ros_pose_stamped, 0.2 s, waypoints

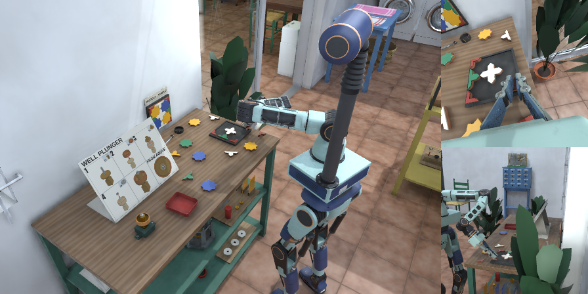R 606 -51 58, 69 24 -68, 32 -95 -1, 9. Base. Camera -627 1073 1153, 64 -48 -61, -60 -80 0
pose: {position: {x: 0.6058, y: -0.0515, z: 0.0585}, orientation: {x: -0.906, y: -0.145, z: -0.391, w: 0.070}}
gripper: {position: 0.0092}
base: {forward: 0.0000, left: 0.0000, turn_left: 0.000}

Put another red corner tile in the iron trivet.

pose: {position: {x: 0.6066, y: -0.0521, z: 0.0533}, orientation: {x: -0.906, y: -0.145, z: -0.391, w: 0.070}}
gripper: {position: 0.0000}
